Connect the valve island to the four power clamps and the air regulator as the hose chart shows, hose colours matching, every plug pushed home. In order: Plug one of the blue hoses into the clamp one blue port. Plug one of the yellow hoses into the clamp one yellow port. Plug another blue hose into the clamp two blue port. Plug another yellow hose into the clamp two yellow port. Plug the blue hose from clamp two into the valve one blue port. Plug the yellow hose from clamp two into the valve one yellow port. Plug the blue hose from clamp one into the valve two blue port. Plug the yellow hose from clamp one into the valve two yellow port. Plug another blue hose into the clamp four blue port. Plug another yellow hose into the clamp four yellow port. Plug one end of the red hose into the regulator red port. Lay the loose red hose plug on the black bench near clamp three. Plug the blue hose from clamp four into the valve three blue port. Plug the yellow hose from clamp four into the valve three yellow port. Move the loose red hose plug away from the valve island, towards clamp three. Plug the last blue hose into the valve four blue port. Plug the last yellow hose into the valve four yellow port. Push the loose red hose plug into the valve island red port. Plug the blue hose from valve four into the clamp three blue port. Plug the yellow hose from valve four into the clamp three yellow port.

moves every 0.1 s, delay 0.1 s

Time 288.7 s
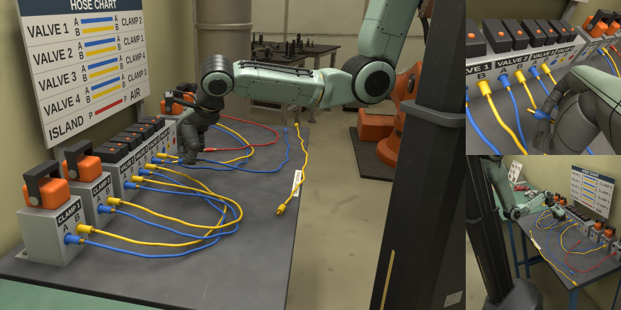C523 R470600465488597478473518595000t522542627i525568630m508554575r487552567e574544459

R499503544490522498500t503514494i502487492m500501499
R499505544490522498500t503512495i501488493
R499509542490521499500t504515493i502486491
R499511537491519500500t504517491i503484490m500499501r500499501
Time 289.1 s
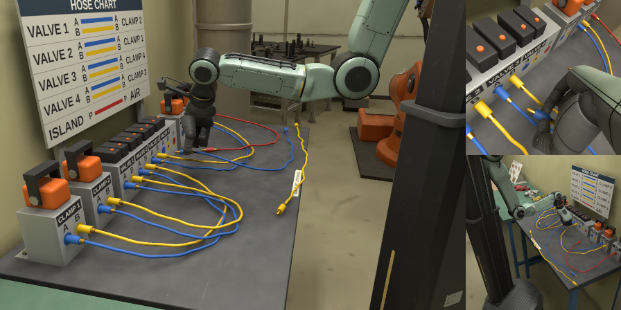C523 R469603486480592466509536593001t522541627i526568630m508555575r487553566e567543465

R498511529494515501500t504519490i502481488
R494510521496510501500t505520490i497481487
R489507513t506521489i500478486
R485505507
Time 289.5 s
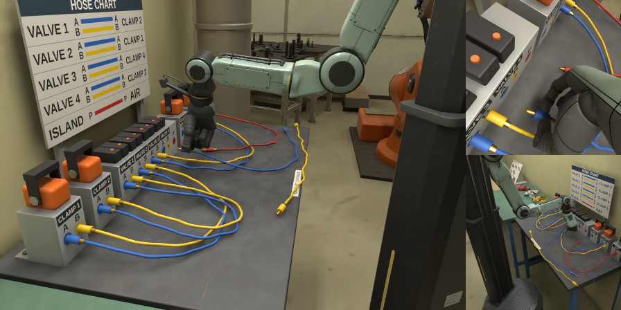C523 R467607496474589463523543587000t521542627i526568630m508554576r487552567e561541469

R485505504
R488503503
R495501501
Rt506521490i503480487
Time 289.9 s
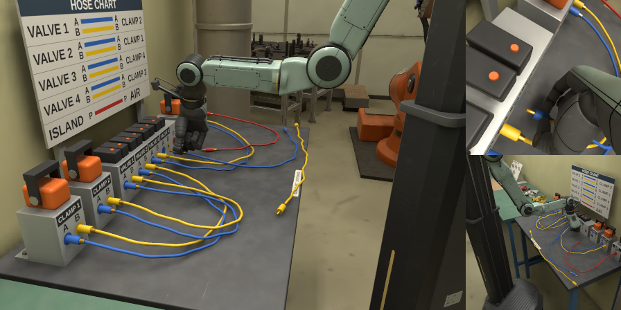C523 R461609498474589463523543587000t521542627i526568630m508554576r487552567e556539470

Rt505517492i502483490m500501499r500501499
Rt505512495i501487493m500501498r500501498
R499500500500501499500t505509497i501490495
R498500501499504496500m500500499r499500500
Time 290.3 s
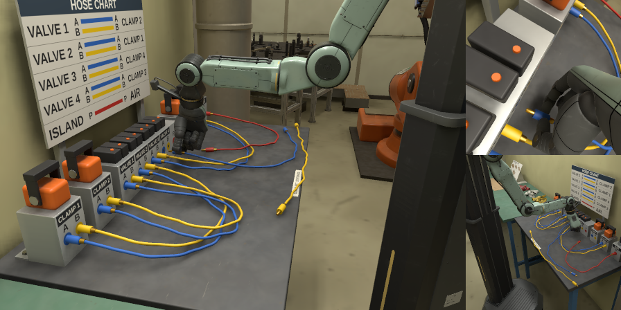C523 R461609498474589464524542587001t523541628i524568631m508555574r486552566e556538470

R497499501498506494500m500500501r500500501
R498499500499504496500t502511495
R500499500
hold
